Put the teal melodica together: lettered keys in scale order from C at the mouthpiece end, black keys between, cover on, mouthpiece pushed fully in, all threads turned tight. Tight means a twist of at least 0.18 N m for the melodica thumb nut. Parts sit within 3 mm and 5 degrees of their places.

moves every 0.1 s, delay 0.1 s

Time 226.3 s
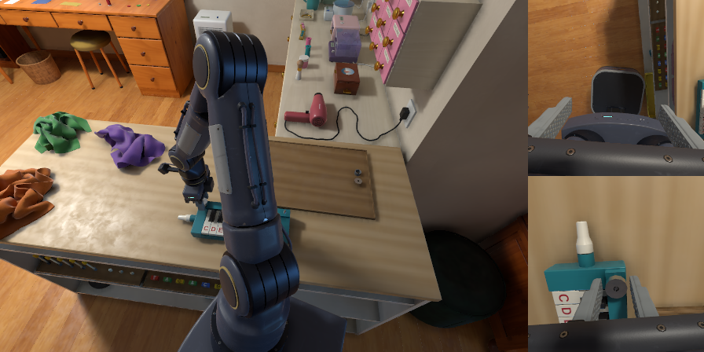C552 R454678361499600500499500600034e490553341 L405595258500600500537500593110e439535188 E432552

R501500499501440500500
R501499499501440500500
R500499499500441500500
R500499499500442500500
R500499499500441500500e514508509
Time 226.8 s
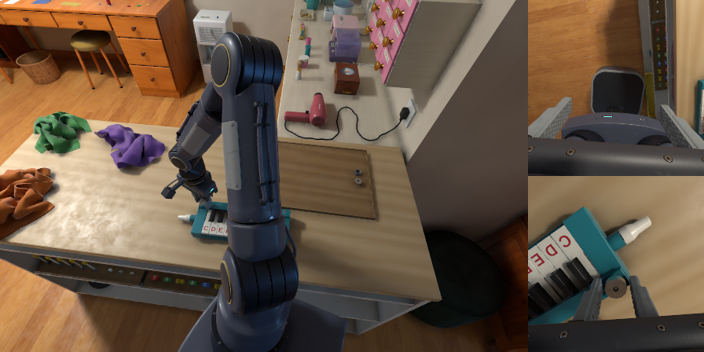C552 R454678361500600500412500547034e496555344 L405595258500600500537500593110e439535188 E432552

R501499498500453500500
R501499499500477501500
R500499499500493501500
hold
hold
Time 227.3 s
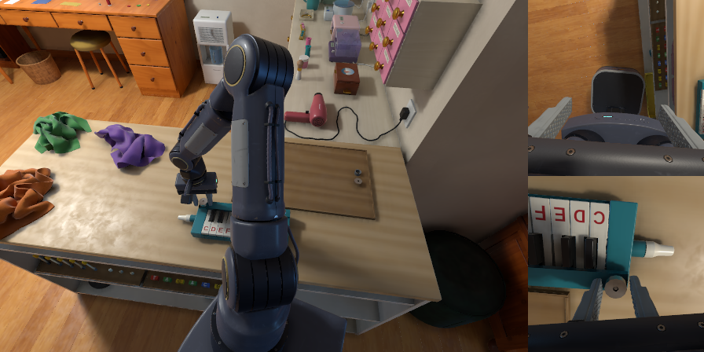C552 R454678361499600500400499495034e500558347 L405595258500600500537500593110e439535188 E432552

R501499499500500500494
hold
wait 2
R500499499500500500494
hold
R500499499500500500494
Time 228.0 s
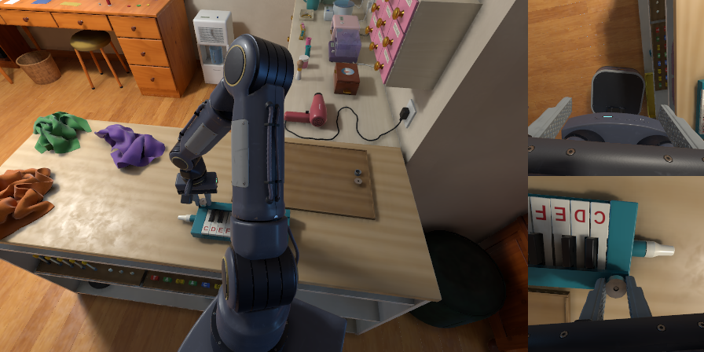C552 R454678361499600499400499495025e500558347 L405595258500600500537500593110e439535188 E432552

hold
R500499499500513500494
R500499499501537500500
R500499499501555500500
R500499499501561500500
R500499499500561500500
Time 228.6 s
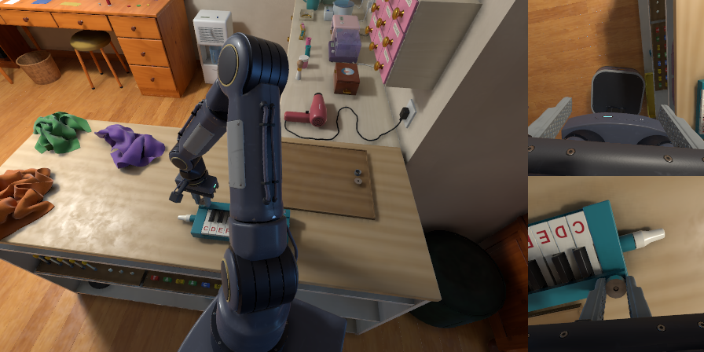C552 R454678361499600500404499529024e498556345 L405595258500600500537500593110e439535188 E432552

R500499499500561500500
R500499499500561500500
R500499499501562500500
R500499499501561500500
R500499499500562500500
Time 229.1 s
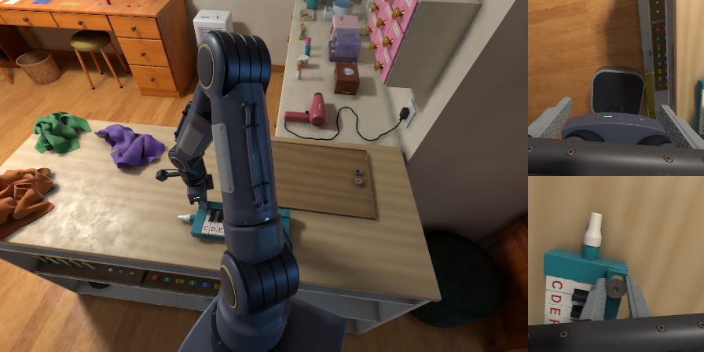C552 R454678361500600501493499600024e491553341 L405595258500600500537500593110e439535188 E432552

R500499499500562500500
R500499499501562500500
R500499499501562500500
R500499499501562500500e487498493
R500499499501562500500
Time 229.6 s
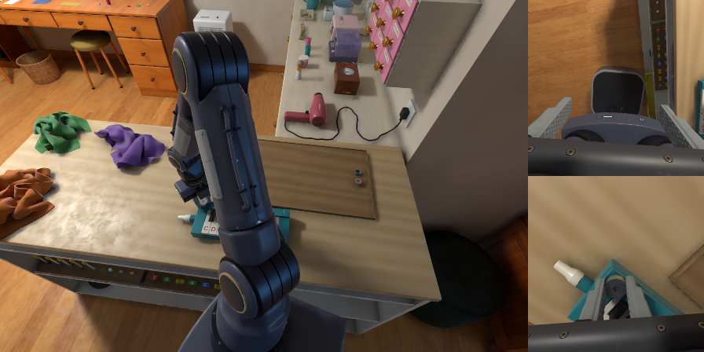C552 R454679361501600501586499551024e483551337 L405595258500600500537500593110e439535188 E432552

R500499499501563500500
R500499499501562500500
R500499499500561500500
R500499499500548500500
R500499499500526500500
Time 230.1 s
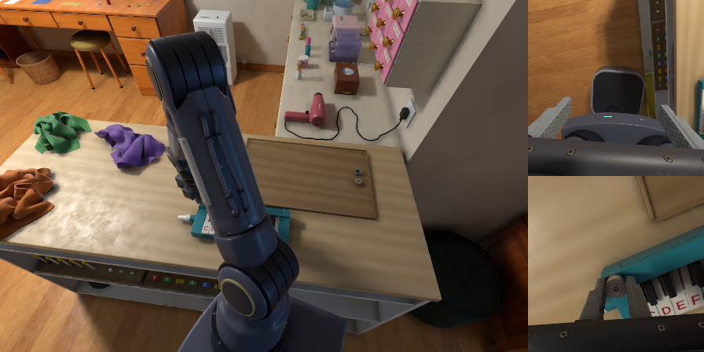C552 R454679361501600500585499447025e476550333 L405595258500600500537500593110e439535188 E432552

hold
hold
R500499499500501500510
R500499499500501500509
hold
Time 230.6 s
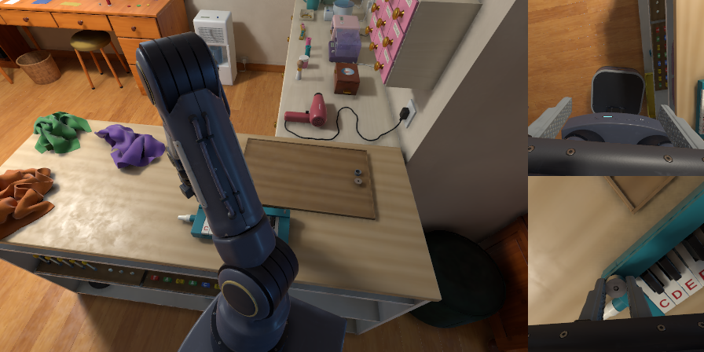C552 R454679361501600500571499429025e474550332 L405595258500600500537500593110e439535188 E432552

hold
hold
hold
R503485499
R508472500500498500500
R526468504501495500500
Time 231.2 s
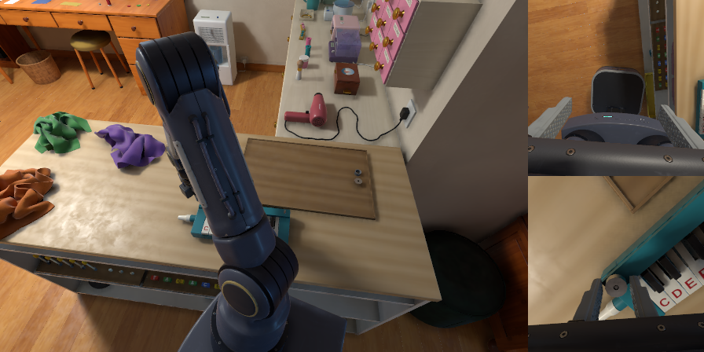C552 R454677361501600500570499429034e475549330 L405595258500600500537500593110e440535187 E432552

R545475508500492500500
R558486511500490500500
R565494513500488500500
R566499513500487500500
R565499513500487500500
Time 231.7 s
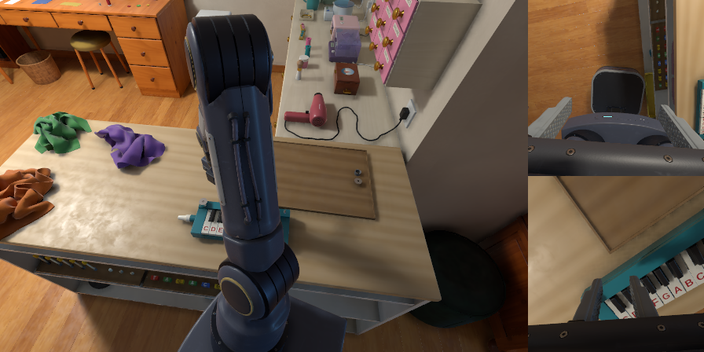C552 R477666366501600500580500440034e494542326 L405595258500600500537500593110e439535188 E432552

R567499512500487499500
R567499512500486499500
R565499513500485500500
R566499513500485500500
R566499512500485500500
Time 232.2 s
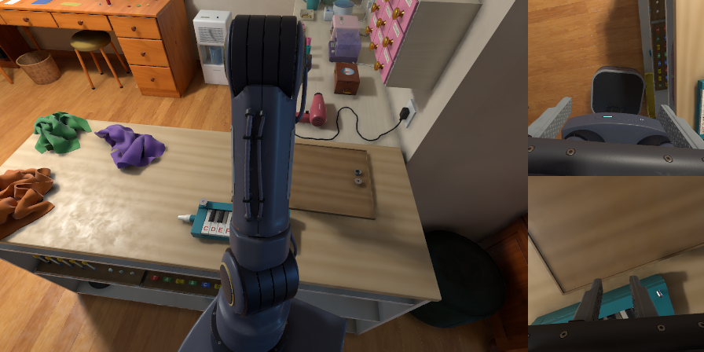C552 R511666373500600500592500461034e504543329 L405595258500600500537500593110e439535188 E432552

R566499512500485499500
R565499512500486499500
R566499512500486500500
R567499513500486500500
R566499512501486500500
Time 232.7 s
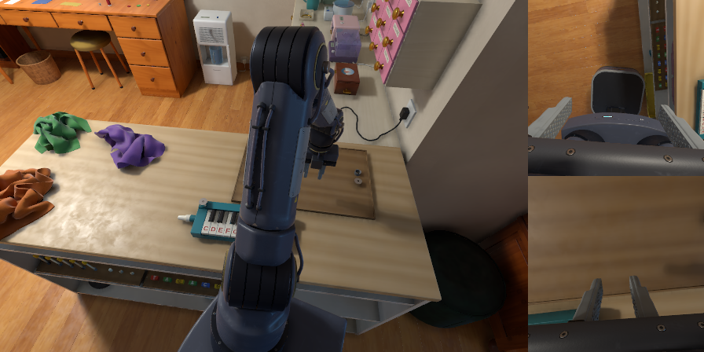C552 R545666380500600500599500486034e513550337 L405595258500600500537500593110e439535188 E432552

R564499512501487500500
R565500512501488499500
R559507511500490499500
R548515509500492500500
R530521505500495500500
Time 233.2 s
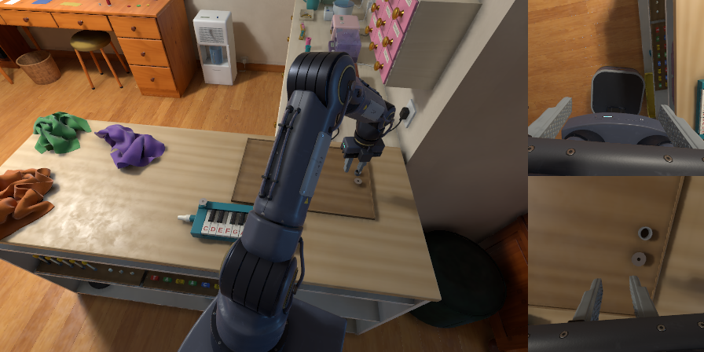C552 R575666386500600500600500506034e528564346 L405595258500600500537500593110e439535188 E432552

R514522502501497499500
R503515500501499499500
hold
hold
hold
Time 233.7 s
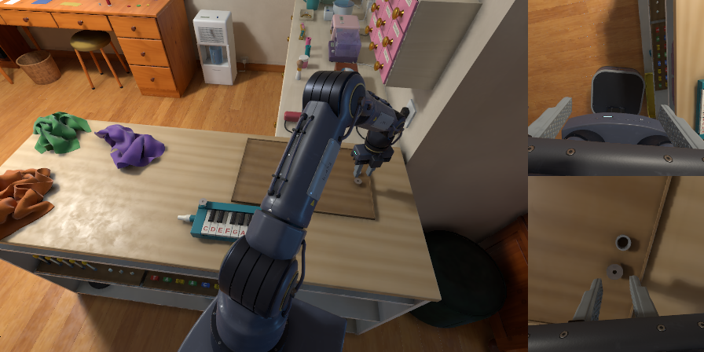C552 R586676388500600500599500513034e534572350 L405595258500600500537500593110e439535187 E432552

hold
hold
R500499500
hold
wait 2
R499509499500503500500
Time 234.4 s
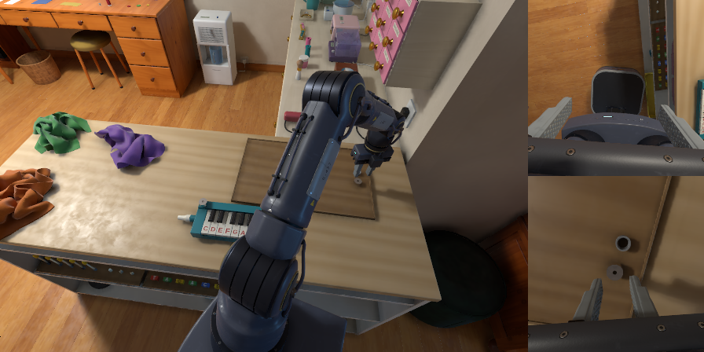C552 R586676388501600500599499513034e534572350 L405595258500600500537500593110e439535188 E432552

R498519499500506501500
R498523499500506501500
R499520499
R500515499
R500510499
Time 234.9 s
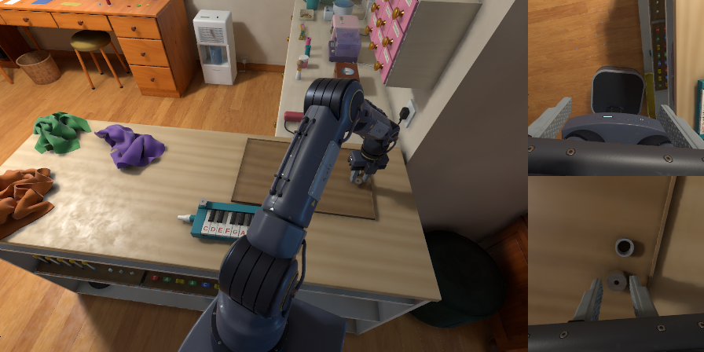C552 R585685388500600500600500506034e535577352 L405595258500600500537500593110e439535188 E432552

R500505499
hold
hold
R500499499500500500466
hold
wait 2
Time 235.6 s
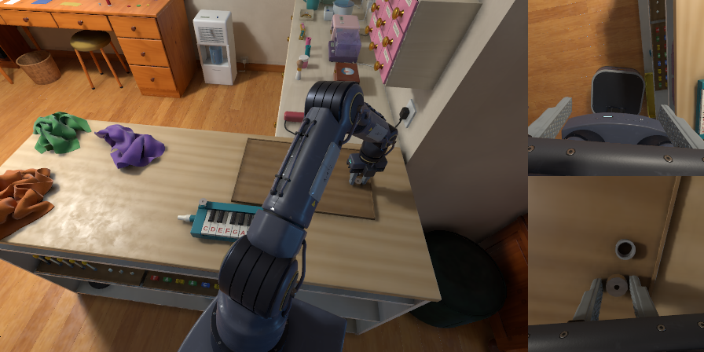C552 R585687388500600500600500506034e536579353 L405595258500600500537500593110e439535188 E432552

hold
hold
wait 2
R500484499
R499468499500498500500
R490456494500485500500
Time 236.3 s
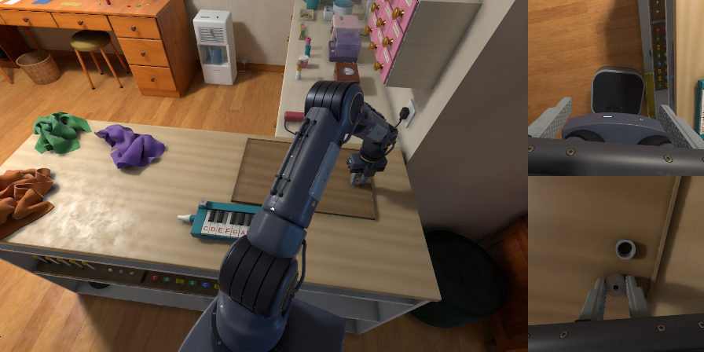C552 R585685388500600500600500506025e536578352 L405595258500600500537500593110e439535187 E432552

R479457488500471500500
R468470482500459500500
R460487478500453500500
R458498477499451500500
R459499478499450500500
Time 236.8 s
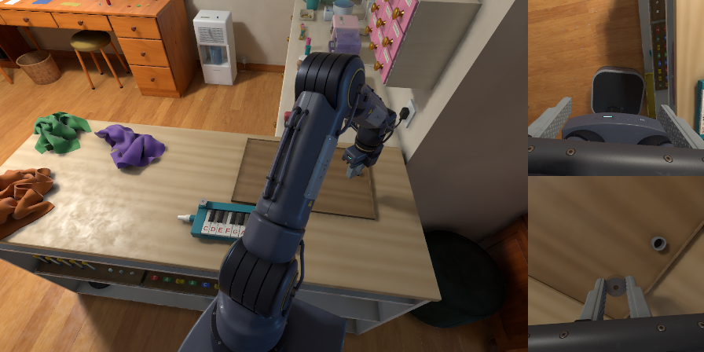C552 R574669382500600501583500556025e528560342 L405595258500600500537500593110e439535188 E432552

R461499479500450500500
R463499479500451501500
R463499478500450501500
R462499479500449500500
R463499479500450500500
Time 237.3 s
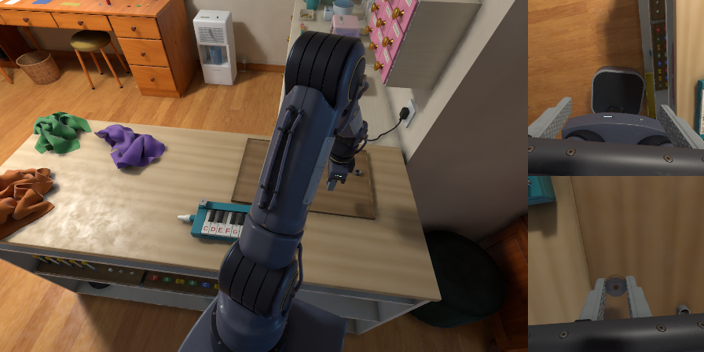C552 R555669372500600500517500599025e523549333 L405595258500600500537500593110e439535188 E432552

R462499479499450500500
R461499479500451500500
R460499478500452500500
R458500476500452500500
R459502477500456500500
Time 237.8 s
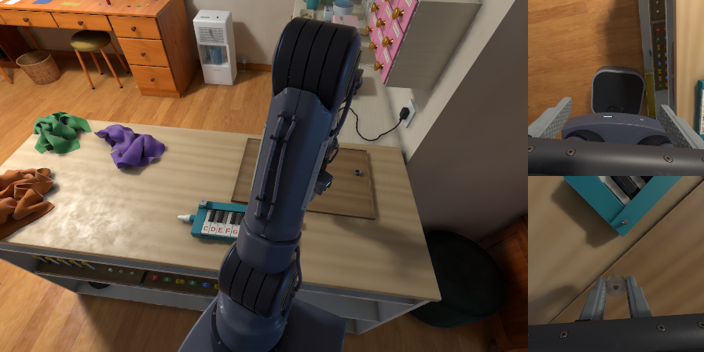C552 R533669361501600500427500568025e518542324 L405595258500600500537500593110e439535188 E432552

R466506481500466501500
R477510487500479501500
R489508493500490501500
hold
R500499499500500500500
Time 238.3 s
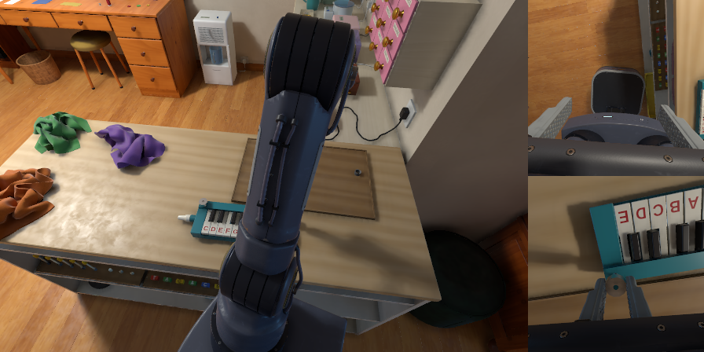C552 R518672353500600501402500521025e516541323 L405595258500600500537500593110e439535188 E432552

hold
hold
R501500499500500500500
hold
R501501499
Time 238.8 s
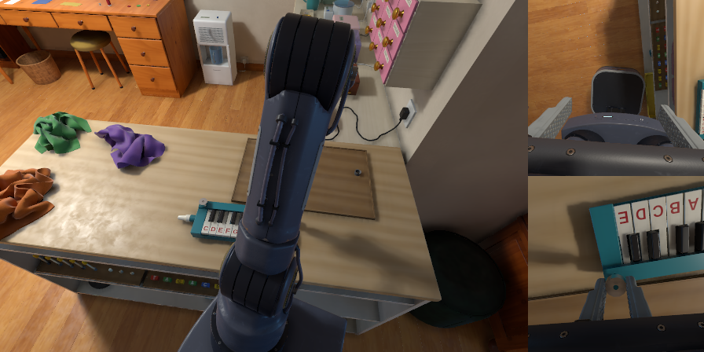C552 R518672353500600500402500521025e516541323 L405595258500600500537500593110e439535188 E432552

R502504499
R502505499
R501505499499500499500
R500504499
R500504499500500500500e506503503
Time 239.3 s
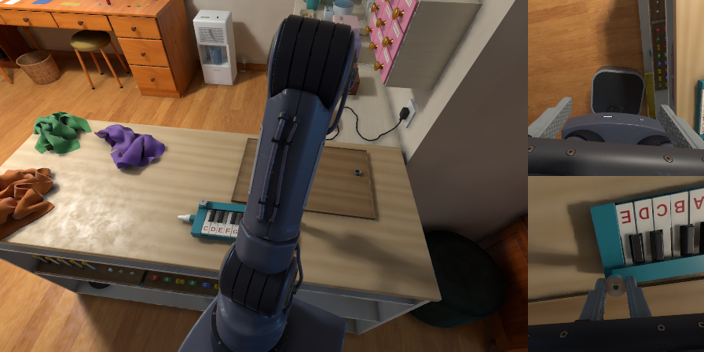C552 R519674353501600500402501521025e516543325 L405595258500600500537500593110e439535188 E432552

hold
R501501499
hold
hold
hold
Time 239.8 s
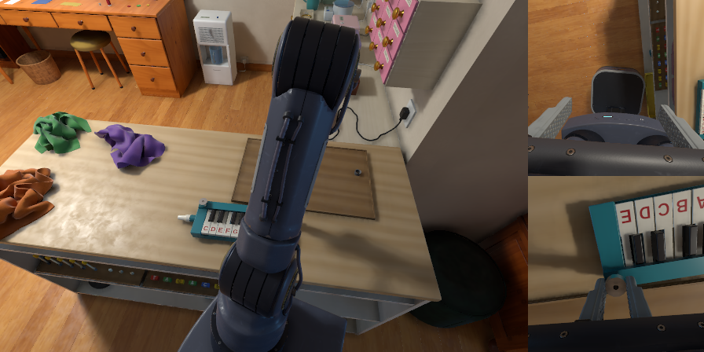C552 R519676353501600500402501521025e518544326 L405595258500600500537500593110e439535188 E432552

R501500499500500500504
R501502499
R500503499
R500503498500504500500e505503503
R501502498500525500500
R501501499500548500500
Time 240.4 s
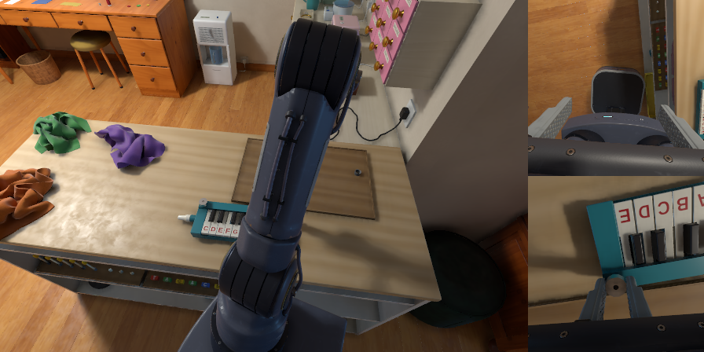C552 R519677353500600500403501526025e519544327 L405595258500600500537500593110e439535188 E432552

R501501499500560499500
R501501498500563499500
R501501498500563500500
R501501498500564500500
R501501498500562500500
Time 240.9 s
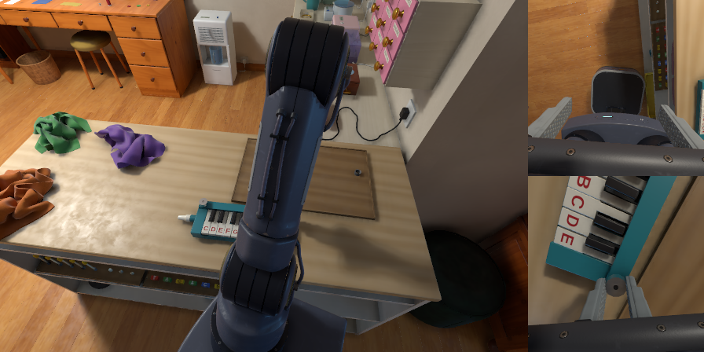C552 R519677353500600500466501594025e516544328 L405595258500600500537500593110e439535188 E432552

R500501498500564500500
R500501498500565500500
R500501498500563500500
R500501499500562500500
R500501499500564500500
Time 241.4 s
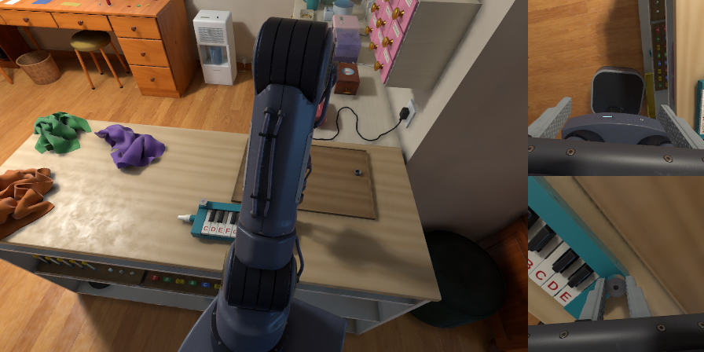C552 R519677353500600500576500564024e512544329 L405595258500600500537500593110e439535188 E432552

R500501499500563500500
R500501499500562500500
R500501499500562500500
R501501499500563500500
R501501499500565500500
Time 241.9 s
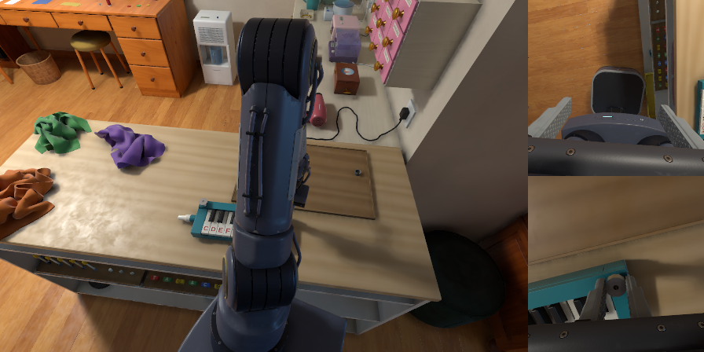C552 R519677353500600500596500471024e507544331 L405595258500600500537500593110e439535188 E432552

R501501499500563500500
R501501499500563500500
R501501499500562500500
R501501499500564500500
R501501499500563499500
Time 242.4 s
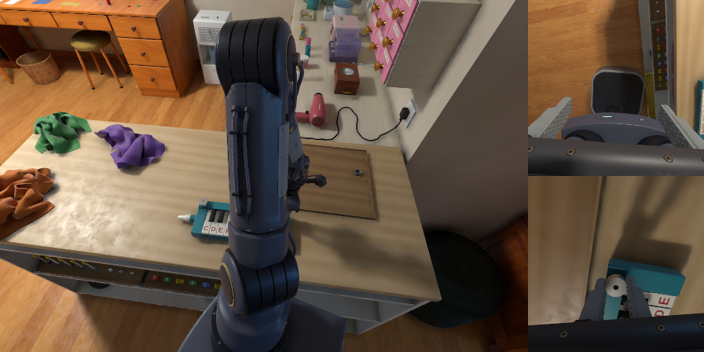C552 R519677353500600501503501400024e500545332 L405595258500600500537500593110e439535188 E432552

R501501499500564499500
R501501499500559500500
R501501499500538500500
hold
R501500499500503500500
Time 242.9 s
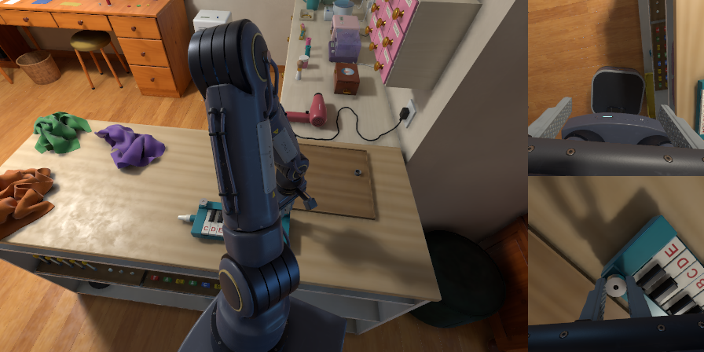C552 R519677353500600500425500434024e491548335 L405595258500600500537500593110e439535188 E432552

hold
hold
R501501499500500500510
R501501499500500500509
hold
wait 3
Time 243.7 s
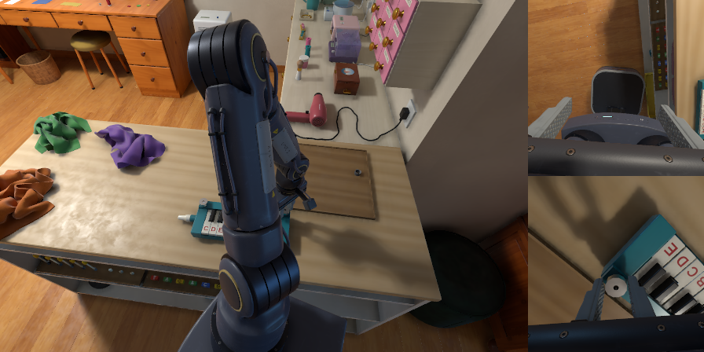C552 R519678353500600500423500436034e491548335 L405595258500600500537500593110e439535188 E432552

R500499499501496500500
R500499499500477500500
R501499499500455500500
R501499499500444500500
R500499499500442500500
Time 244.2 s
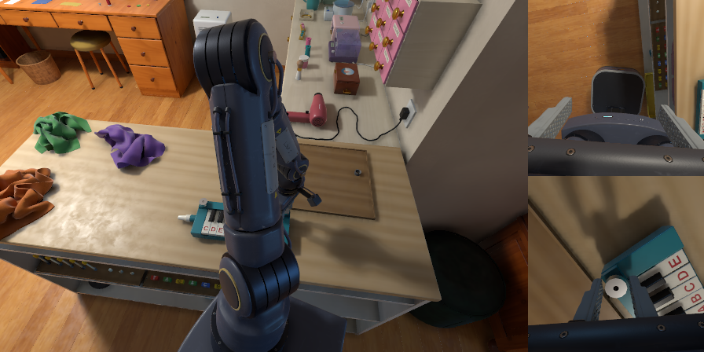C552 R519678353500600500448500415033e494547334 L405595258500600500537500593110e439535188 E432552

R500499499500441500500
R500499499500442500500
R501499499500441501500
R501499499500442501500
R501499499500441500500
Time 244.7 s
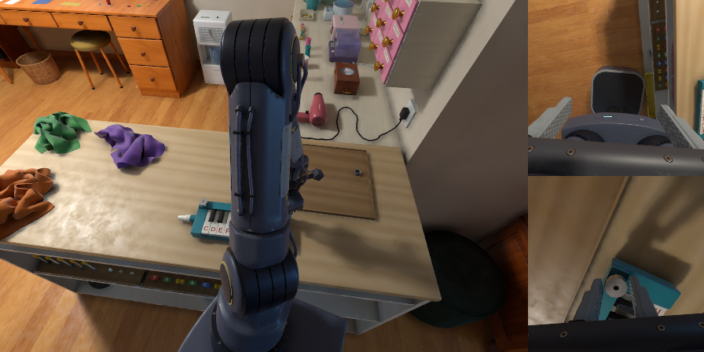C552 R519678353500600500539500408033e503545332 L405595258500600500537500593110e439535188 E432552

R500500499500440500500
R500500499500442500500
R500499499500441500500
R500499498500442500500
R500499498500441500500
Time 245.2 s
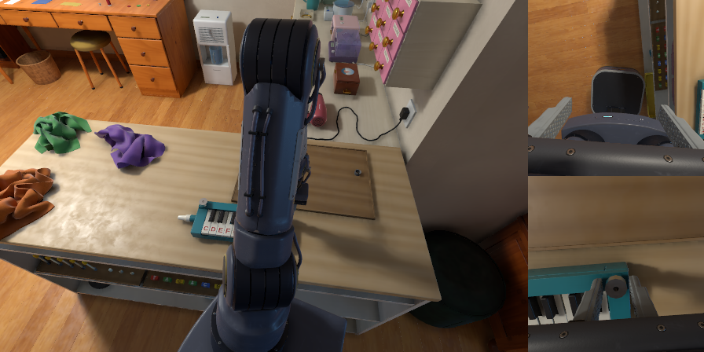C552 R519678353500600500599500488033e508545331 L405595258500600500537500593110e439535188 E432552

R501499499500442500500
R501499499500441500500
R500500499500441500500
R500500499500442500500
R500499499500441500500
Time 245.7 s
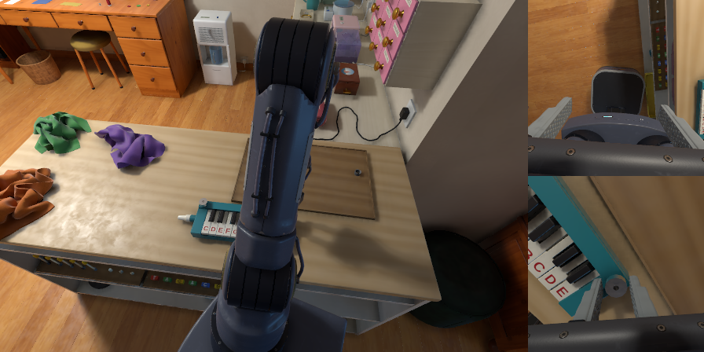C552 R519678353500600500551500586033e513544329 L405595258500600500537500593110e439535188 E432552

R501499499500441500500
R501499499500440500500
R500499499500442500500
R500499499500441500500
R500500499500441500500
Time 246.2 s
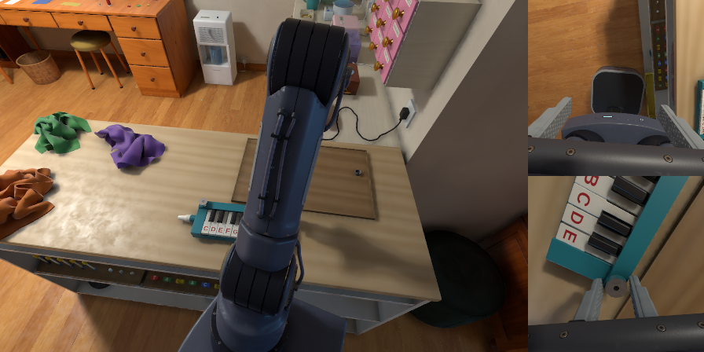C552 R519678353501600499450501586033e517545328 L405595258500600500537500593110e439535188 E432552

R501500499500442500500
R501499499500445501500e512501496
R500499499500465501500
R500499499500486500500
hold
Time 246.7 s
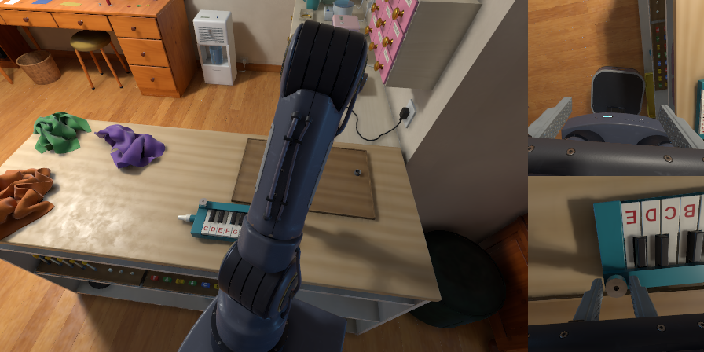C552 R519678353501600500401501514033e521545327 L405595258500600500537500593110e439535188 E432552

hold
hold
hold
R501500499
hold
hold
hold
R500499499500500500494
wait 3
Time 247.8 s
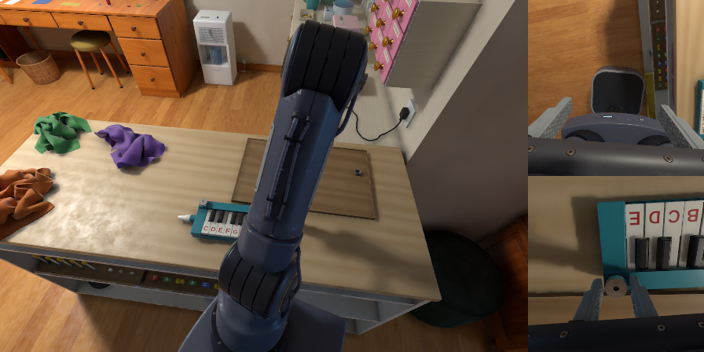C552 R519678353501600499400501509033e521545327 L405595258500600500537500593110e439535188 E432552

hold
R501499499500500500494
hold
R501500499500500500494
hold
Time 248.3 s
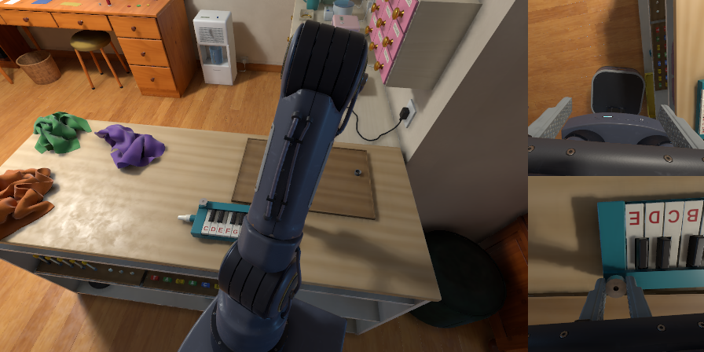C552 R519678353501600499400501509025e521545327 L405595258500600500537500593110e439535188 E432552

R501499499500500500494
R501500499500513500500
R501500499500535500500
R501500499500553500500
R501500499500559500500
R501500499500560500500
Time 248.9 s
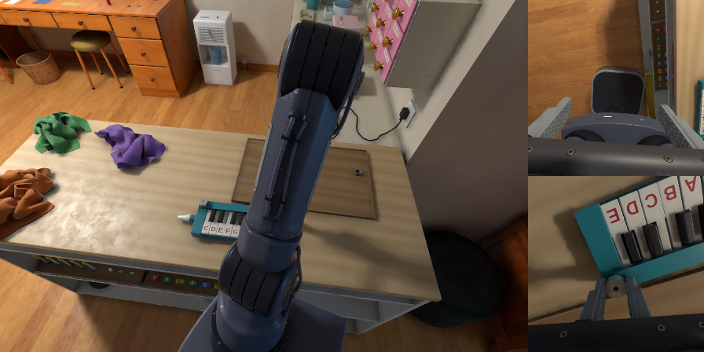C552 R519678353500600499408500539024e520545328 L405595258500600500537500593110e439535188 E432552

R501500499500559500500
R501500499500560500500
R501500498500560500500
R501500498500559500500
R501500498500558500500
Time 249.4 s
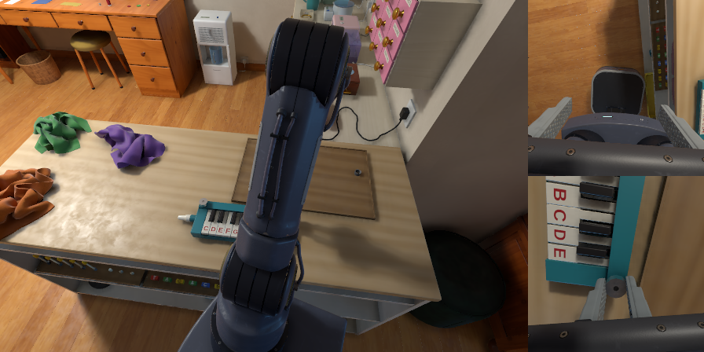C552 R519678353499600500500500600024e516545329 L405595258500600500537500593110e439535188 E432552

R501500498500559500500
R501500498499559500500
R501500498499559500500
R501500498500559500500
R501500498500558501500
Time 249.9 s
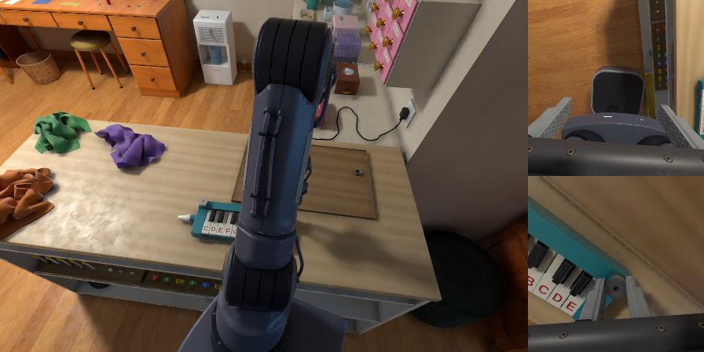C552 R519678353499600501587500549024e512544330 L405595258500600500537500593110e439535188 E432552

R501500498500558501500
R501500498500558500500
R501500498500559500500e493501502
R501500498500559501500
R501500498500558501500
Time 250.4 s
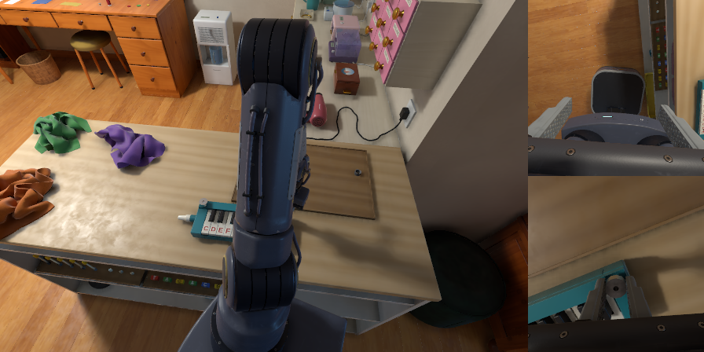C552 R519678353500600501585501448024e507545331 L405595258500600500537500593110e439535188 E432552

R501500498500559500500
R501499498500559500500
R501499498500560500500
R501500499500559500500
R501500499500559500500
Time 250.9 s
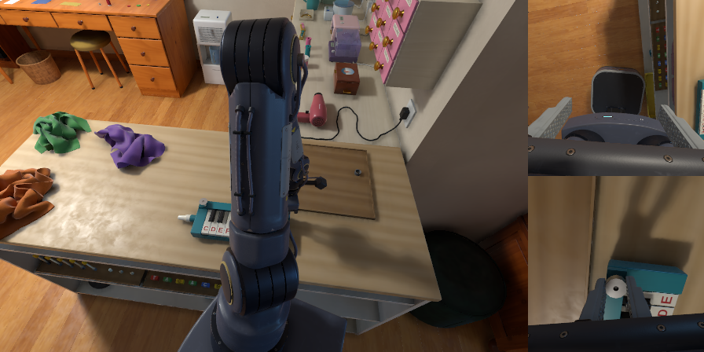C552 R519678352501600501497501400024e501545332 L405595258500600500537500593110e439535188 E432552

R501500499500559500500
R501499499500545500500
R501499499500523500500
hold
hold
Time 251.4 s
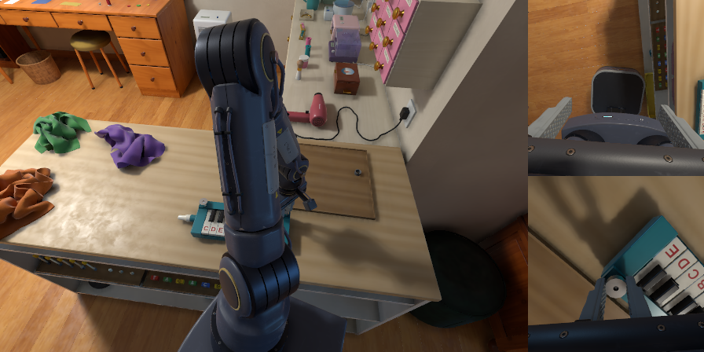C552 R519678352501600500424501435024e494547334 L405595258500600500537500593110e439535188 E432552

R501499499501500500510
hold
hold
hold
hold
hold
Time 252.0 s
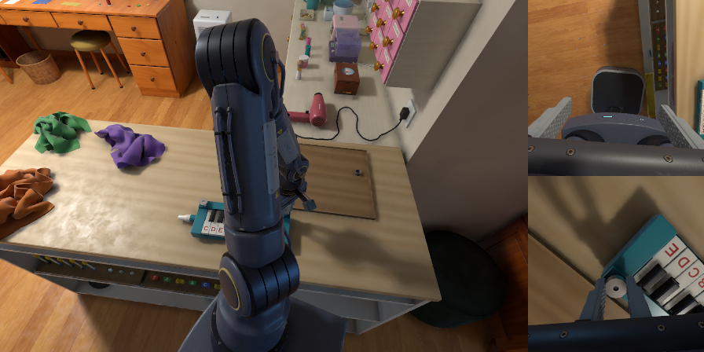C552 R519678352501600501423501436024e494547334 L405595258500600500537500593110e439535188 E432552

hold
hold
R500500499500496500500
R500500499500476500500
R500499499500455500500
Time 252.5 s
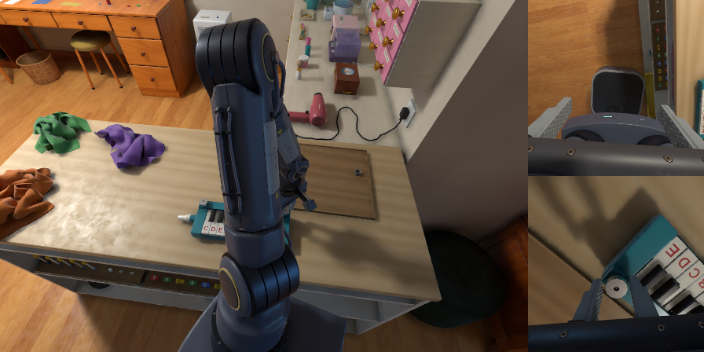C552 R519678352501600501423501436034e494547334 L405595258500600500537500593110e439535188 E432552

R501499499500443500500
R500499499500441500500
R500499499500442500500
R500499499500442500500
R501499499500442500500
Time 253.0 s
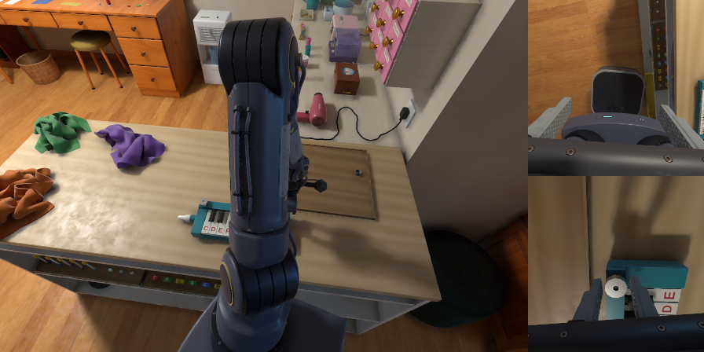C552 R519678353500600501498501400034e502545332 L405595258500600500537500593110e439535188 E432552

R500500499500442500500
R500500499500441500500
R500499499500441500500
R501499499500441500500
R501499499500442500500
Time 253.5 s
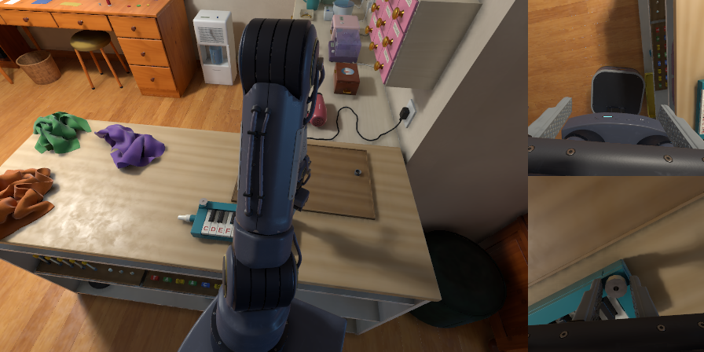C552 R519678353499600501591501459034e508545331 L405595258500600500537500593110e439535188 E432552

R500499499500441500500
R500499499500441500500
R500500498500441500500
R500500498501441500500
R500499499501441500500
